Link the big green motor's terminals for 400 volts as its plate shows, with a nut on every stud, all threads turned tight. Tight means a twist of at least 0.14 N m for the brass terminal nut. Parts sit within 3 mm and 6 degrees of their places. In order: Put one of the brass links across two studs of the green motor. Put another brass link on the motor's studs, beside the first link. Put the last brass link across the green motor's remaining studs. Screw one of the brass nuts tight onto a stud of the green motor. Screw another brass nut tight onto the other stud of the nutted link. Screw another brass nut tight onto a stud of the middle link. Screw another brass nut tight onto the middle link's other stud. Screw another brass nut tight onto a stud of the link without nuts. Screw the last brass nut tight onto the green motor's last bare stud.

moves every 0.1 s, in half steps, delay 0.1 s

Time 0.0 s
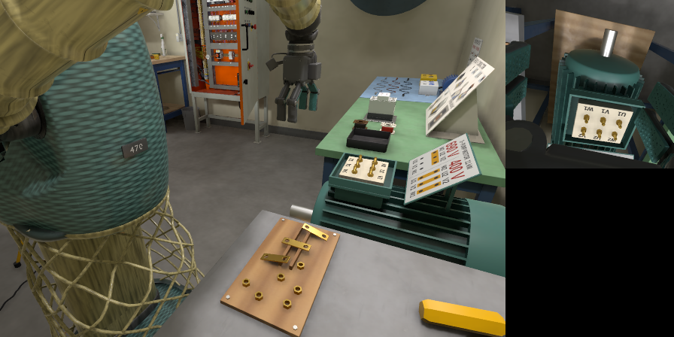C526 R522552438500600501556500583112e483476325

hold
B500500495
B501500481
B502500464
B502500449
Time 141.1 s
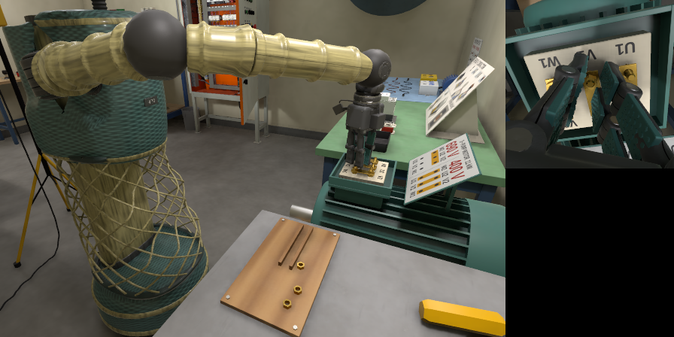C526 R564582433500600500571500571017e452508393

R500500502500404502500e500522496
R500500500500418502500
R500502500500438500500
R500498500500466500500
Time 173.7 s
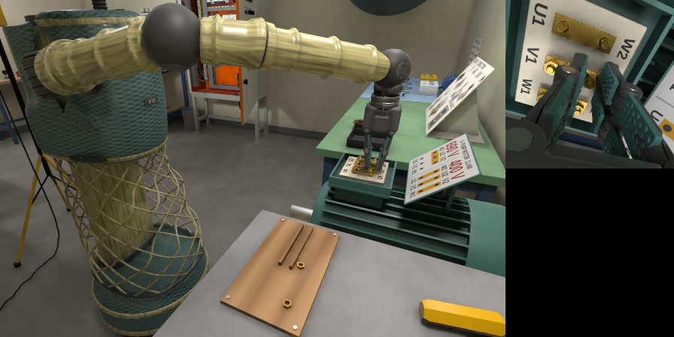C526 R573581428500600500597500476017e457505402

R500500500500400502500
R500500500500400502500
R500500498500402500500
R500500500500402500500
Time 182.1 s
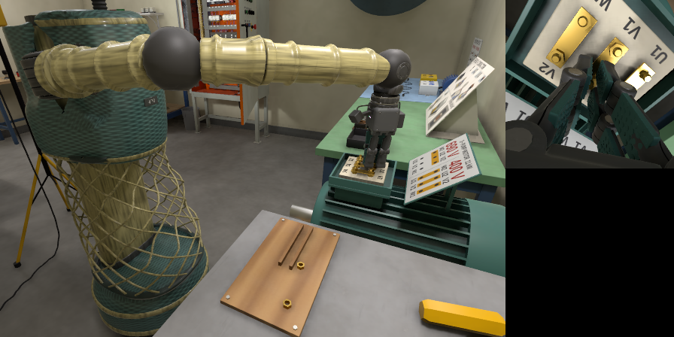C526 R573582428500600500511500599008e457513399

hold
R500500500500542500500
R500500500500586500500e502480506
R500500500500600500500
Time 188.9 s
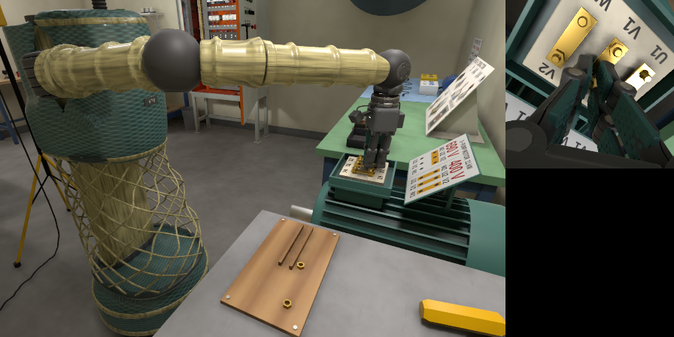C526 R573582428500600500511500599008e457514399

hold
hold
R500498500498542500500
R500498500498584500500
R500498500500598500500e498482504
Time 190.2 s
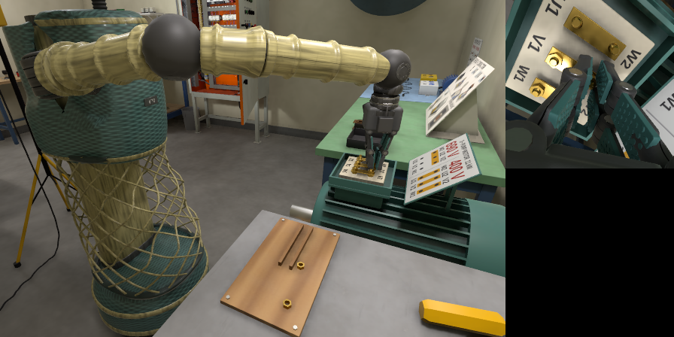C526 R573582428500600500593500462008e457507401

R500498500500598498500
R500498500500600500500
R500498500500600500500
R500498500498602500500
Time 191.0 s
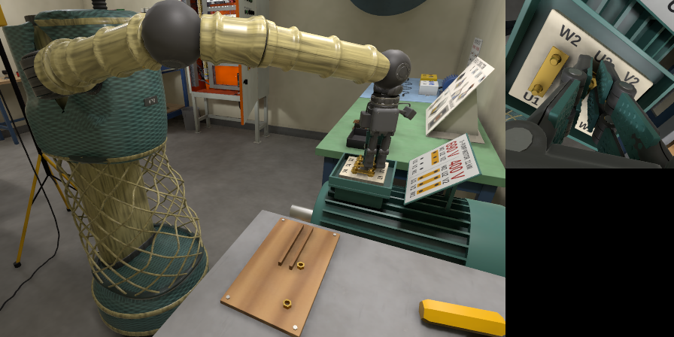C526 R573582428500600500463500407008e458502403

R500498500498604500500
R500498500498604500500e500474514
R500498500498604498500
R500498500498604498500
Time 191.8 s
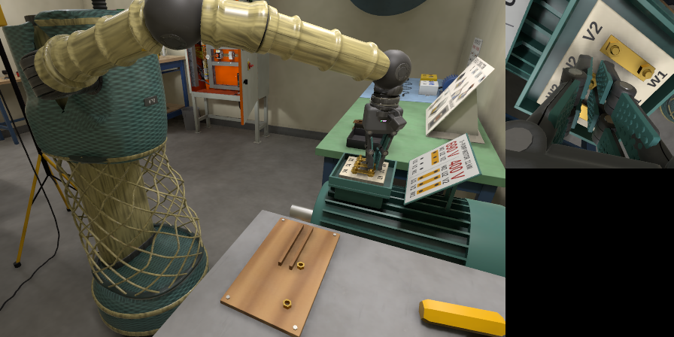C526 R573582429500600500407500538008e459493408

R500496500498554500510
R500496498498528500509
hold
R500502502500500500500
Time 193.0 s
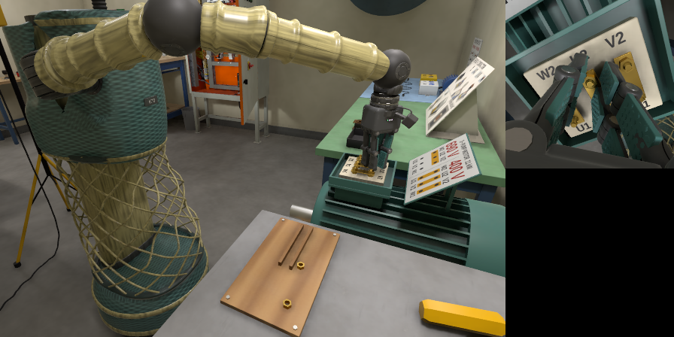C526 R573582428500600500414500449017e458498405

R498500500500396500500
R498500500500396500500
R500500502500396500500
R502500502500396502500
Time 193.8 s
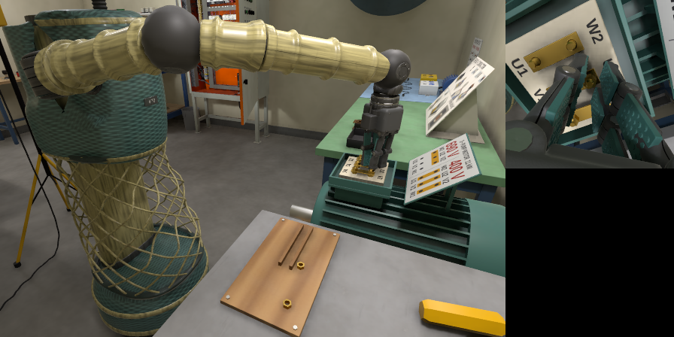C526 R573582428500600500552500414017e457505401

R500500500500402502500
R500502500500402502500
R500500502500400500500
R500498502500402500500
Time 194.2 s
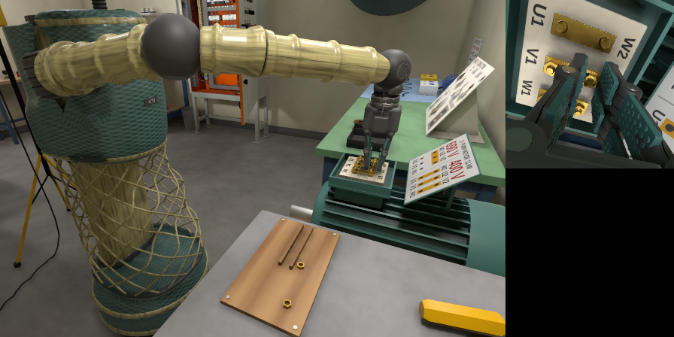C526 R573582428500600500597500474017e457508400

R500498502500402500500
R500500502500400500500
R500500500500400502500
R500500500500402502500
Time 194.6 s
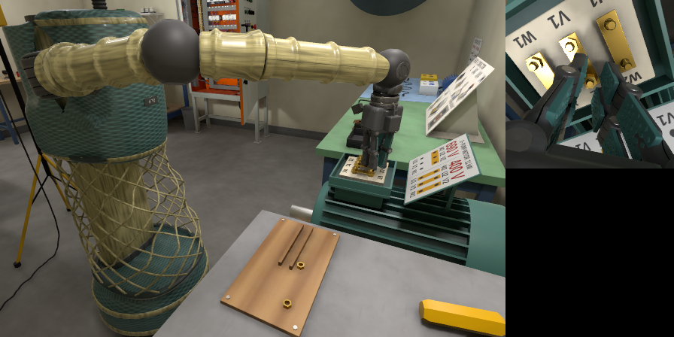C526 R573582428500600500588500548017e457511400

R500500502500402500500
R500500500500402500500
R500500500500408500500e502522496
R500500502500428500500
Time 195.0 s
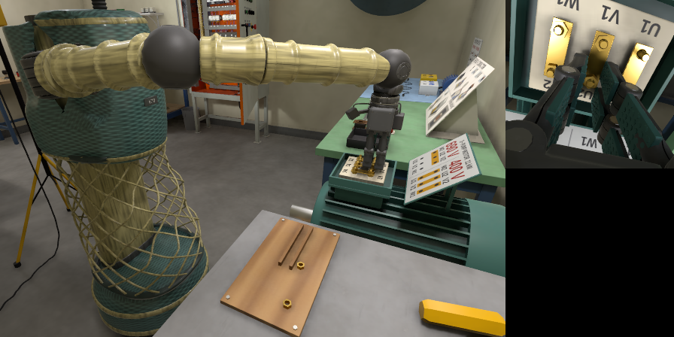C526 R573581428500600500533500594017e457514399

R498500500500452500500
R500498500500478500500
hold
R500500500
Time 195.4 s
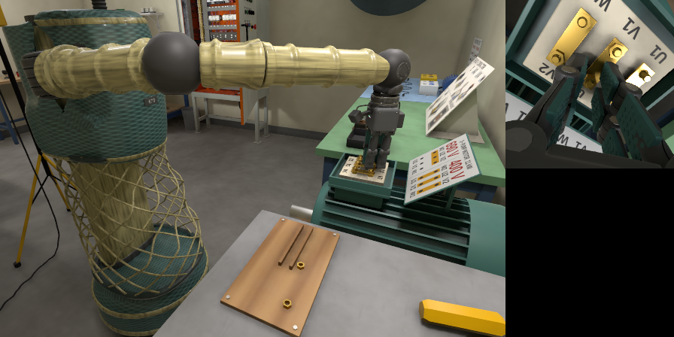C526 R573582428500600500512500599017e457515399

R500500500498500500483
R500498500
R500498500500500500500
hold
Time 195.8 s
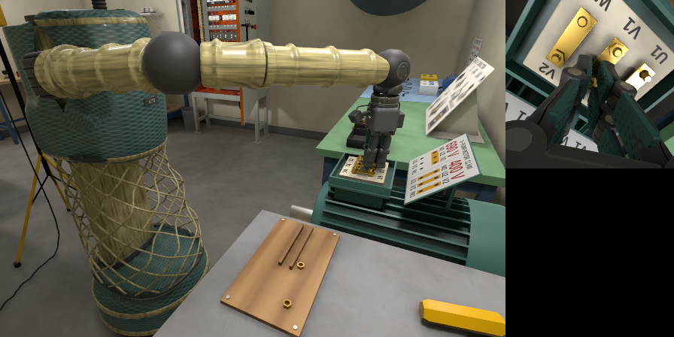C526 R573582428500600500511500599008e457515399

hold
hold
R500498500500544500500
R500498500500586500500
R500498500500600500500
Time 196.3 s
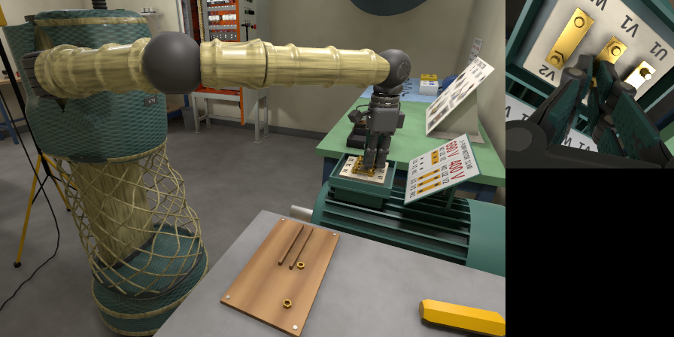C526 R573582428500600500534500594008e457514399

R500498500500602498500
R500498500500602498500
R500498500500602500500
R500498500498602500500
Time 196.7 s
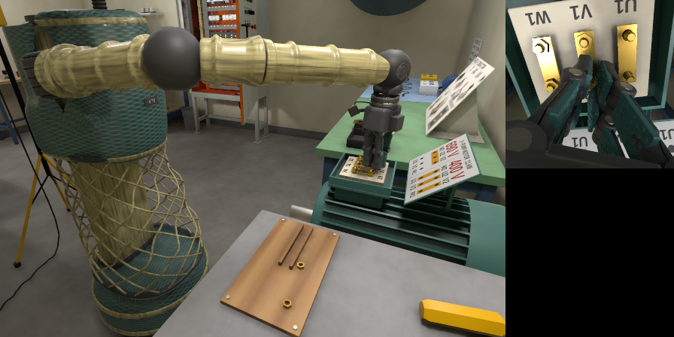C526 R573582428500600500590500544008e457512399

R500498500498602500500
R500498500500602498500
R500498500500600498500
R500498500500600500500
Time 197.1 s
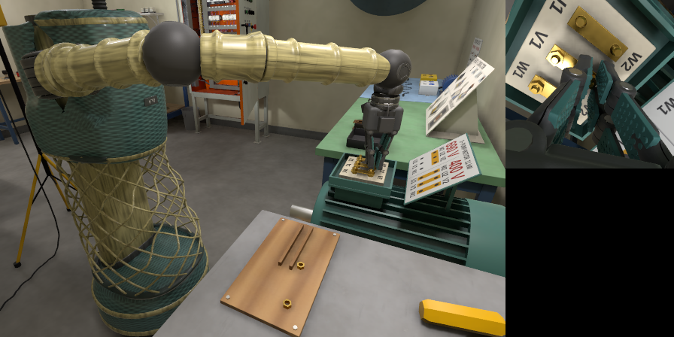C526 R573582428500600500597500477008e457511400

R500498500498602500500
R500498500498600500500
R500498500500600498500
R500498500500602498500
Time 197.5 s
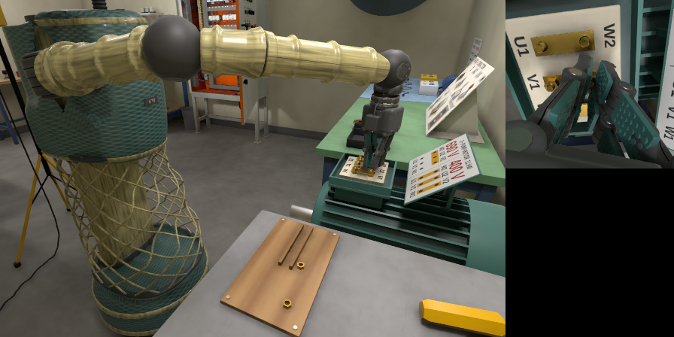C526 R573582428500600500554500416008e458508401

R500498500500602500500
R500498500498600500500e498496502
R500498500498600500500
R500498500500600498500
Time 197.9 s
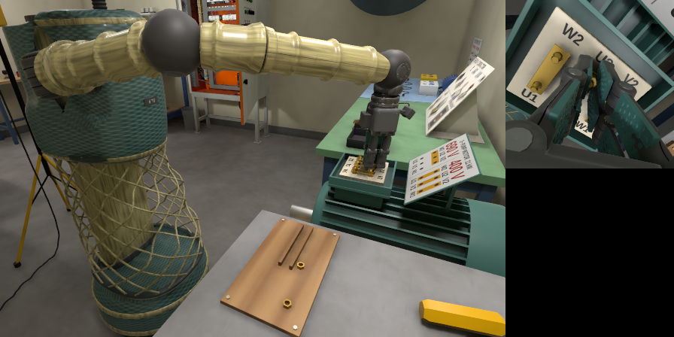C526 R573582428500600500470500405008e458506401

R500498500500600498500
R500498500500602500500
R500498500500600500500
R500498500498600500500
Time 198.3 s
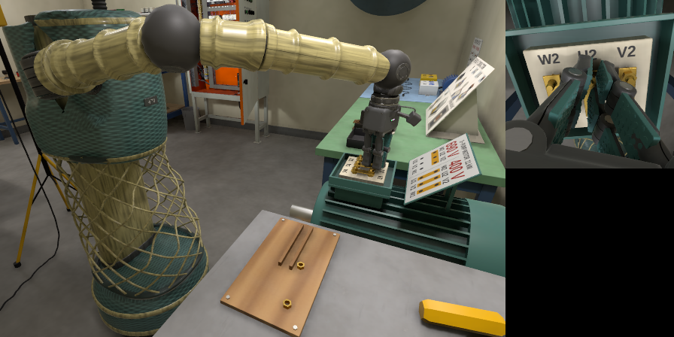C526 R573582428500600500412500453008e458503402

R500498500498602500500
R500498500500602498500
R500498500500588498500
R500498498500566500500
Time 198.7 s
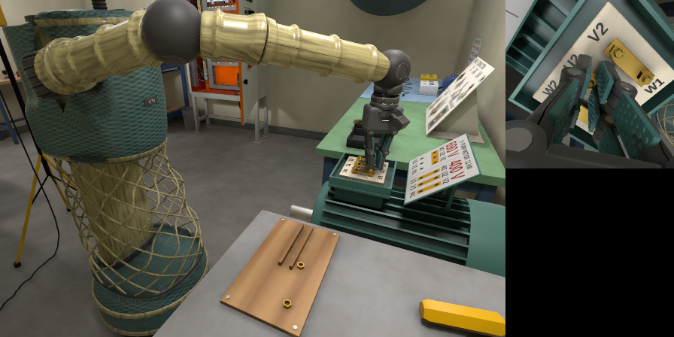C526 R573582428500600500403500526007e458500404

R500498500500538500500
hold
hold
R500498500498490500500
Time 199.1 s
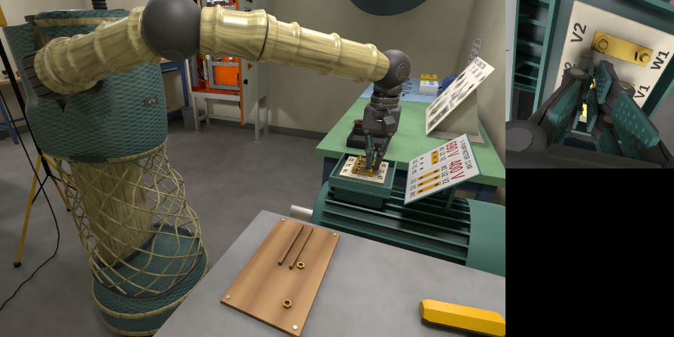C526 R573582428500600500412500547006e458499404

R500498500498480500512
R500498498500484500500
hold
hold
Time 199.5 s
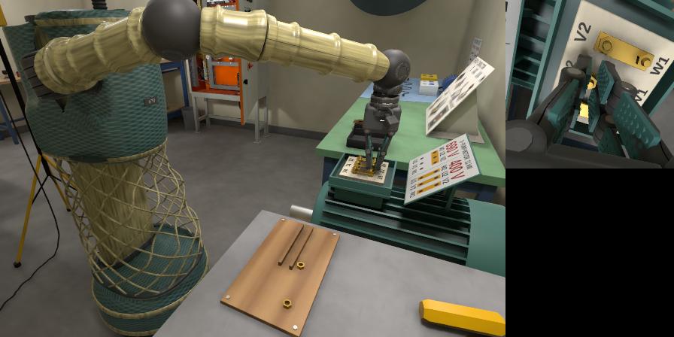C526 R573582428500600500408500539019e458499404

hold
hold
hold
R496476498500496500500
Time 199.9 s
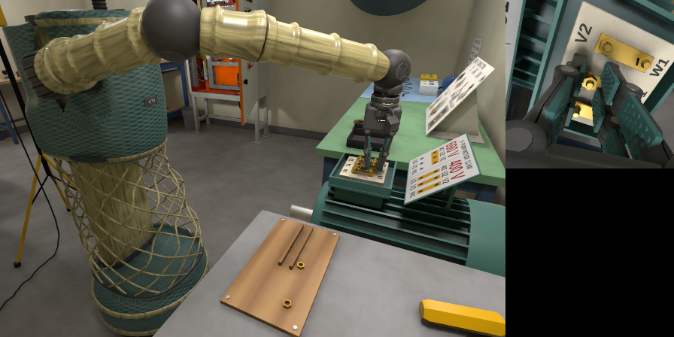C526 R573582428500600500408500538018e458499404

R490456488500490500516
R469458459500480500500
R449476433500468502500
R440490417500462502500
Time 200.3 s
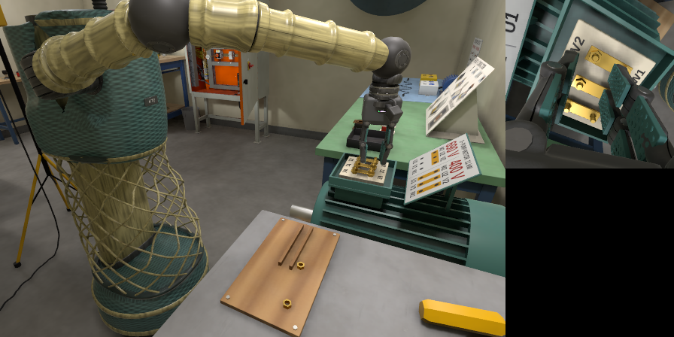C526 R567574420500600500403500524034e451494396

R438498415500460500500
R440502417500458500500
R438504417500454502500
R440510417500454502500
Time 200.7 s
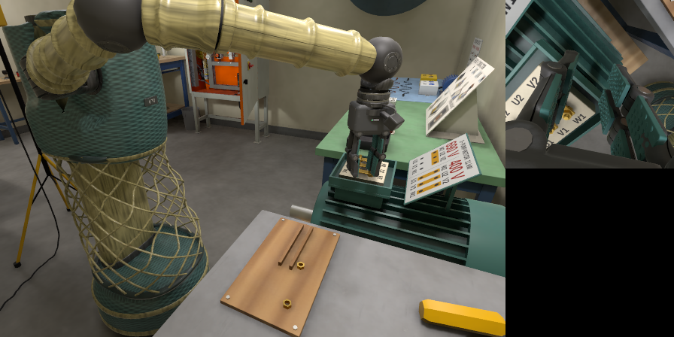C526 R553575401501600500400501490034e437494381

R440514417500452502500
R440514419500450502500
R440516419500450502500
R440516419500450502500
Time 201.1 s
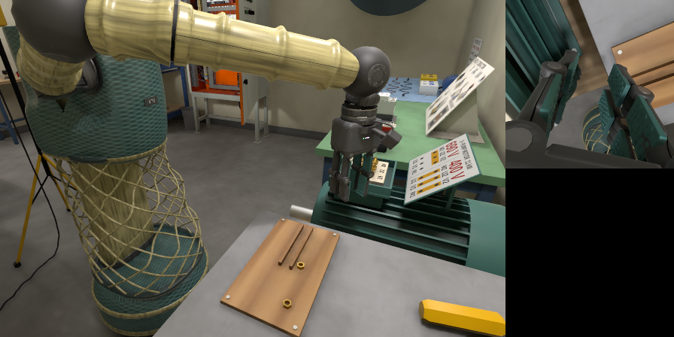C526 R540578383500600500411500454034e423496369

R440516417500450500500
R440516419500450500500
R440516419500450502500
R440516419500452502500
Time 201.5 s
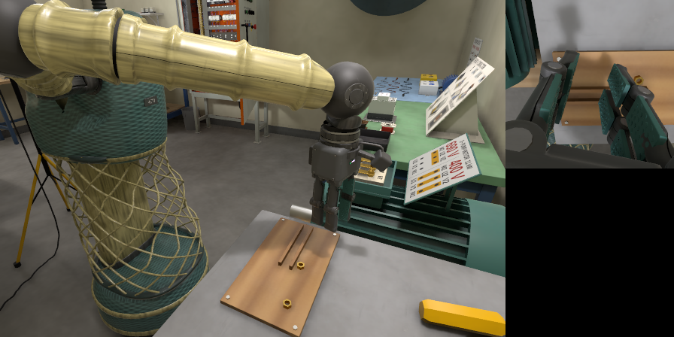C526 R526582364500600500435500424034e408500359

R440516419500452502500
R439516421500454500500
R443516423500456500500
R447516429500456500500
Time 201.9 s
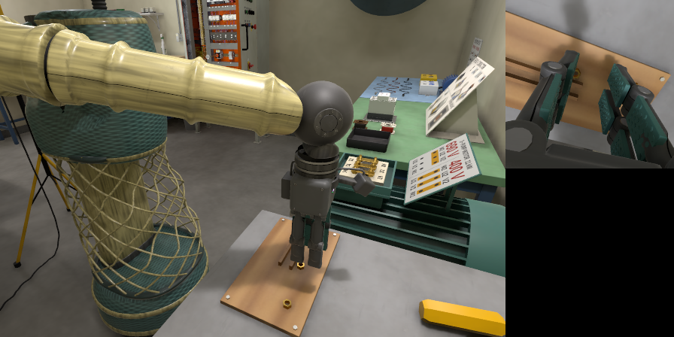C526 R513585346500600500466500406034e395504353

R455518439500460502500
R469520457498462502500
R482520478498466500500
R490514490500480500500
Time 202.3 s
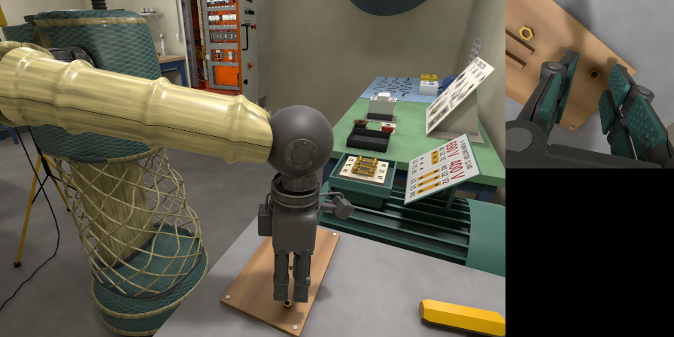C526 R506590336500600500495500400034e389507350

R496506496
R500502498
hold
hold
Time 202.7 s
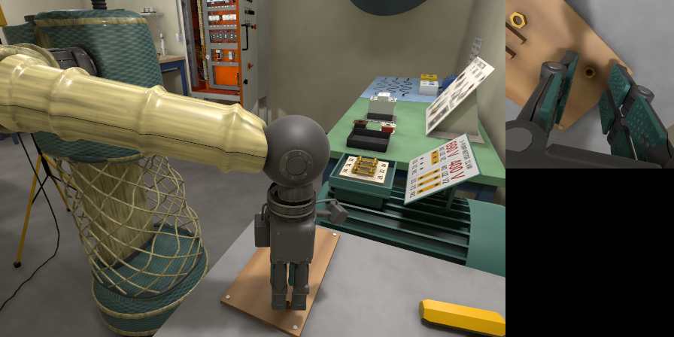C526 R505591335500600500497500400034e388508350

R500498502
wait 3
R502498504
hold
R500498502
hold
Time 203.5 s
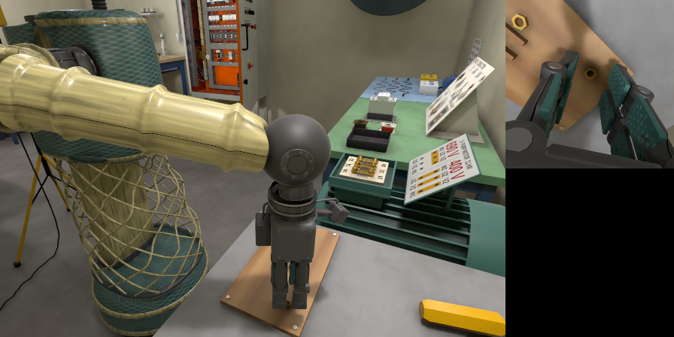C526 R505591335500600500497500400034e389508350

hold
R500510500500500500484
R500520500
R500526502
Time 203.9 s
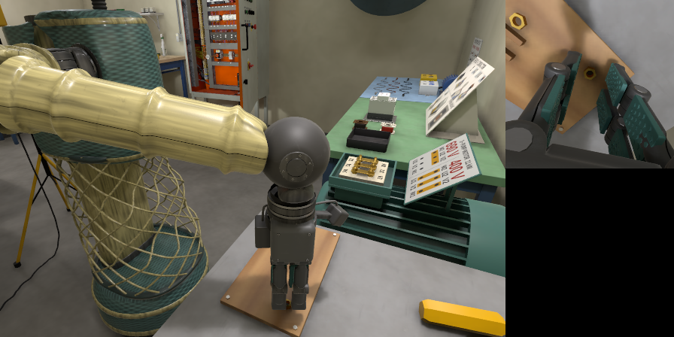C526 R505593335500600500497500400021e389508350

R500524502
R500514502
R500504500
hold
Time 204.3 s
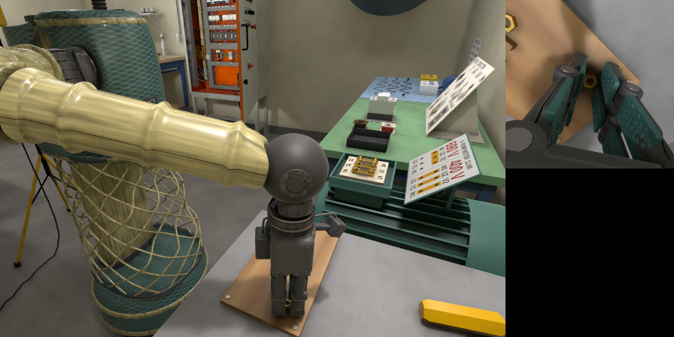C526 R505597335500600500497500400018e389510350

R500498502500500500482
hold
hold
hold
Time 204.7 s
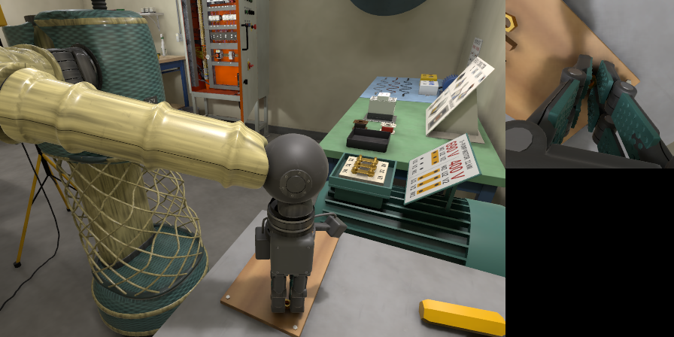C526 R505597335500600500497500400008e389510350

hold
hold
R504476506498492500500e498496500
R510454516500482500500e500488502
R525454544500468500500e518482508
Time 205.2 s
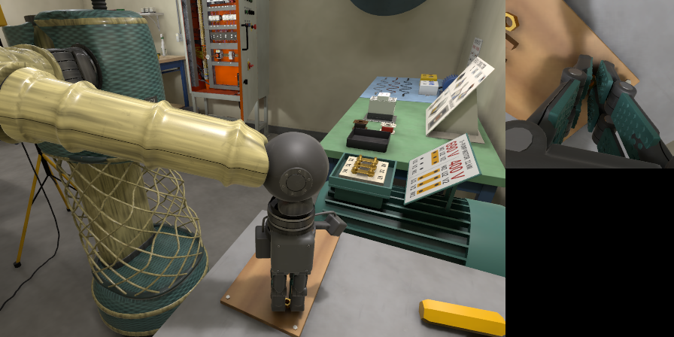C526 R506594336500600500501500400008e389509350

R543464573500454500500e534488513
R550474587500444502500
R552480589500440500500
R552482589500436500500
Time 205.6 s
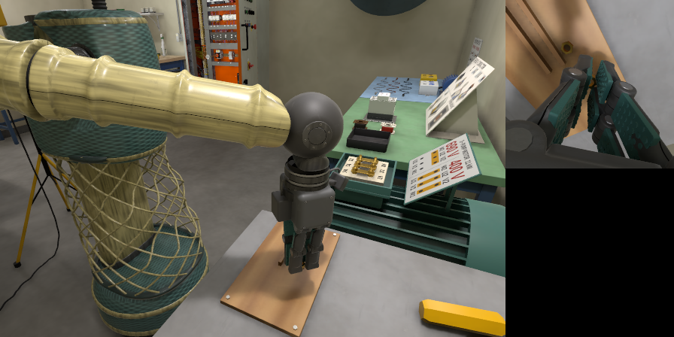C526 R514587349500600500532500405008e395506352

R554482589500432500500
R554482589500432500500
R554482589502430500500
R552482589502428500500
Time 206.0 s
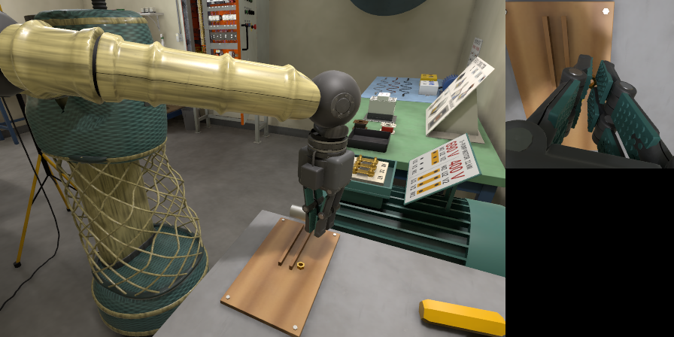C526 R527582371500600500579500438008e410504359

R552482589500426500500
R552482587500426500500
R552482589500424500500
R552482589500424500500
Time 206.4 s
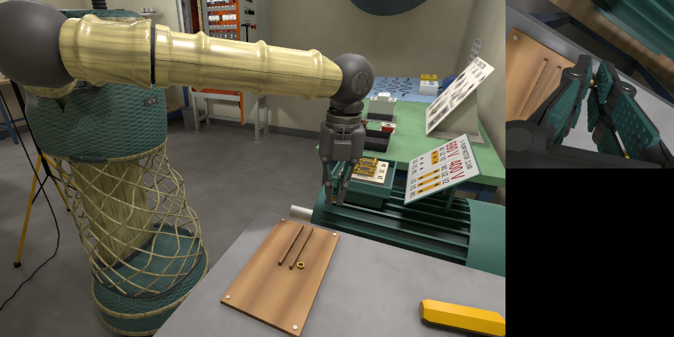C526 R539579391500600500600500491008e424504368

R552482589500424500500e559506543
R552484589500426500500e559512545
R554486589500426500500e559506551
R554486589500428498500
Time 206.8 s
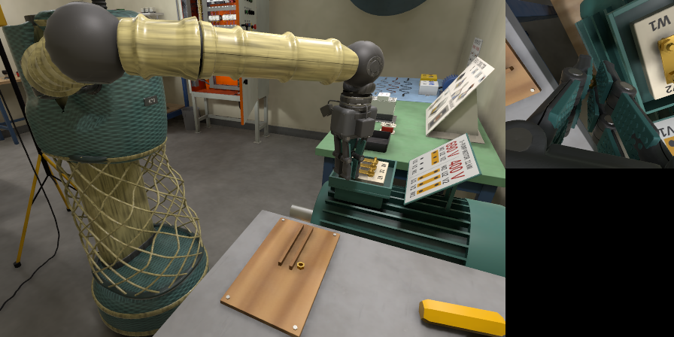C526 R550575410500600500588500548008e438505378

R552488589500430498500
R550492587500432500500
R548496583500434500500
R543500573500438500500
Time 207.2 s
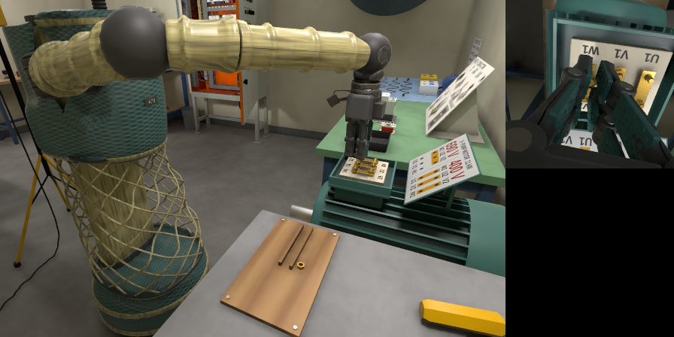C526 R562573430500600500551500586008e450506392

R535502561500440500500
R525510540500444498500
R516518524500450498500
R506518510500472500500
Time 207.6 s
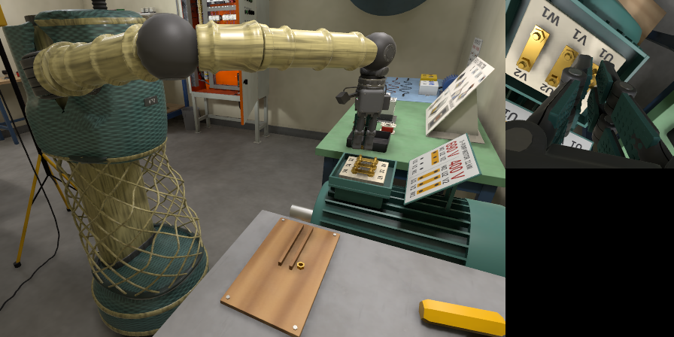C526 R569574441500600500509500600008e457509400

R500514502500492500500
R498510500
R500506500
hold
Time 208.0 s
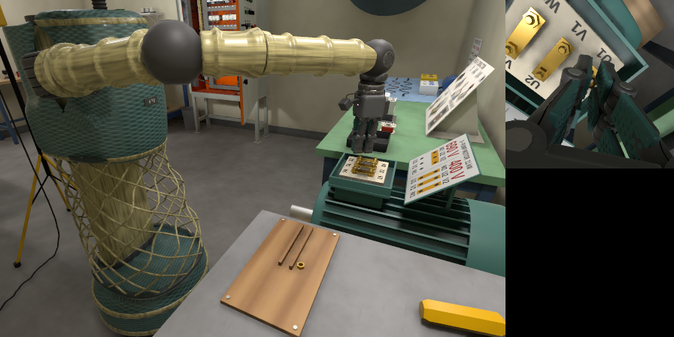C526 R569577442500600500501500600008e457511400

hold
hold
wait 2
R498500498
hold
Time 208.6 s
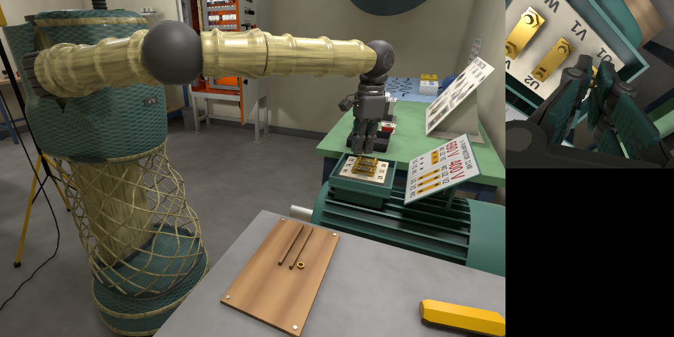C526 R570578442500600500501500600008e457511400

hold
R500500502
hold
hold
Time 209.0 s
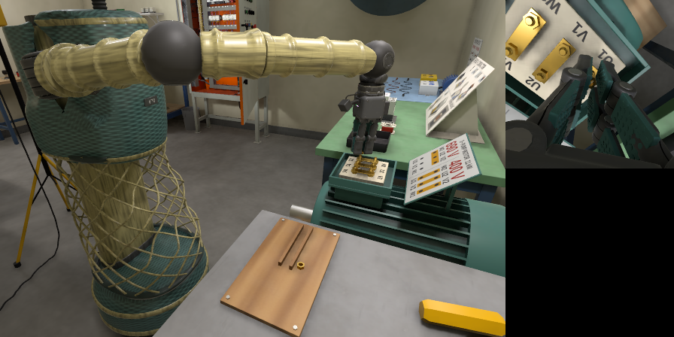C526 R569578442500600500501500600008e457511399

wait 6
R500502500
R500506500
R500508502
R500506502
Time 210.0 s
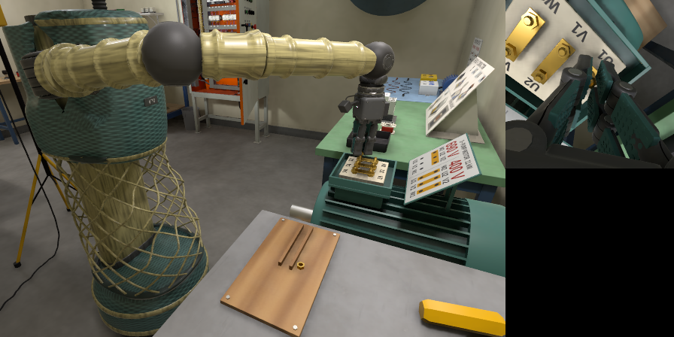C526 R569579442500600500501500600008e457511399

R500506500
R500506500
R500508500
R500508500
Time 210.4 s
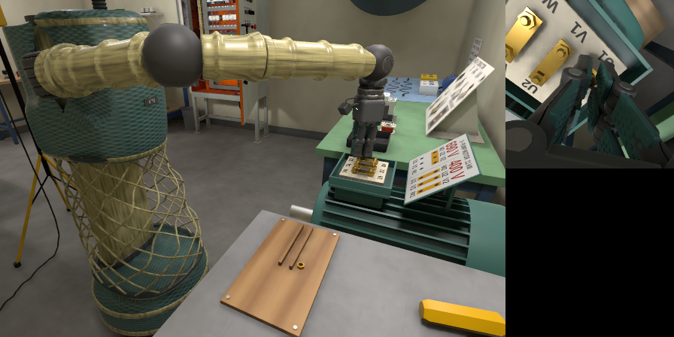C526 R569580442500600500501500600008e457512400

hold
R500504500
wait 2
R500504500500542500500
R500504500500584500500e498480504
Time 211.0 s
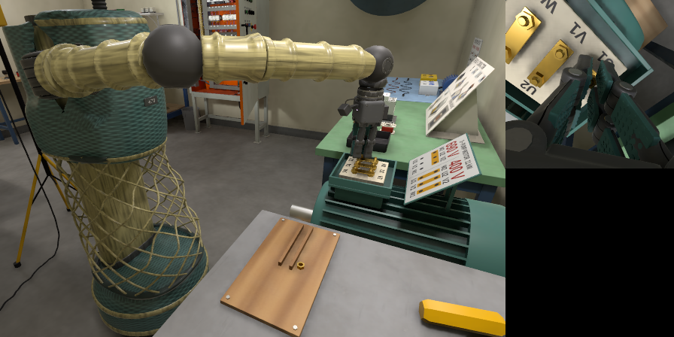C526 R569581442500600500514500599008e457512400

R500504500498598500500
R500504500498600500500
R500504500500600498500
R500504500500600498500
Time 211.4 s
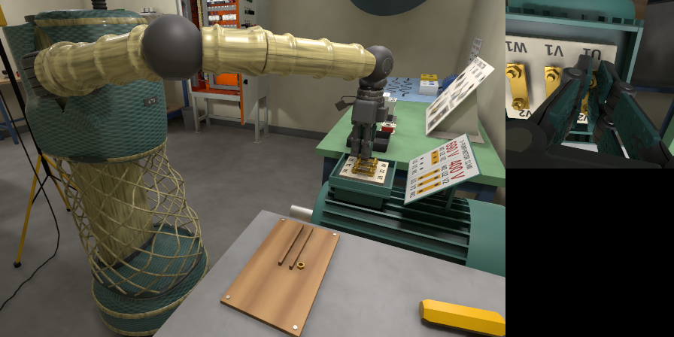C526 R569581442500600500577500563008e457508401

R500504500500602500500
R500504500500600500500
R500504500500600500500
R500504500500600500500
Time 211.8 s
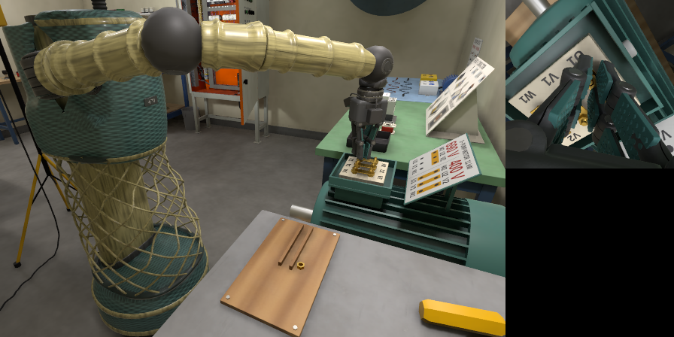C526 R569581442500600500600500492008e458505402

R500504500498600500500
R500504500498602500500
R500504498500604498500
R500504498500606498500
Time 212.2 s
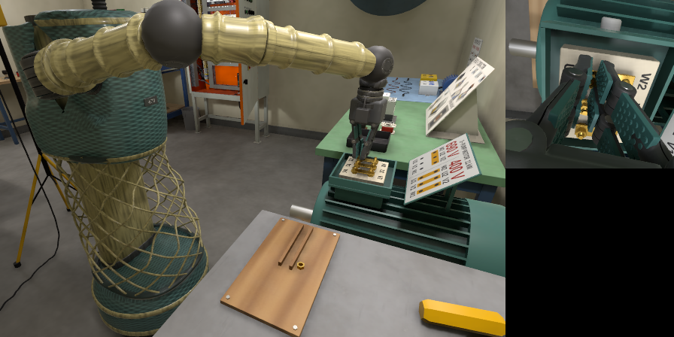C526 R569581442500600500573500432008e458502403

R500504498500604500500
R500504500500604500500
R500502500498606500500
R500502500498606500500
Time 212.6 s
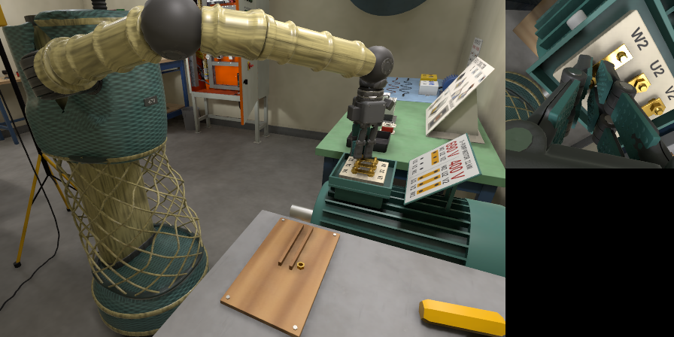C526 R569581442500600501502501400008e458499404

R500502500498604498500
R500502498498602498500
R500502498500604500500
R500502498500604500500
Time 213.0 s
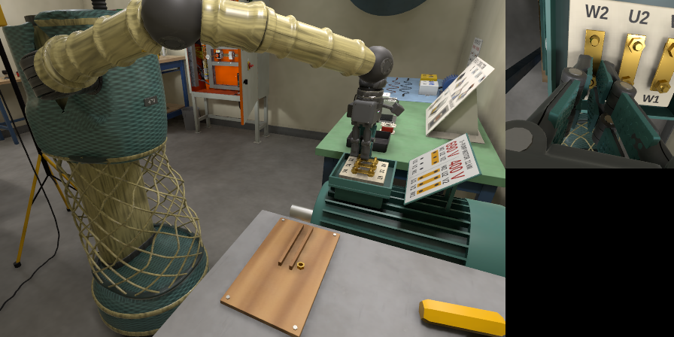C526 R569581442500600500422500437008e458493407

R500502498498602500500e502472520
R500502500498602500500
R500502500498604498500
R500502498498598498500
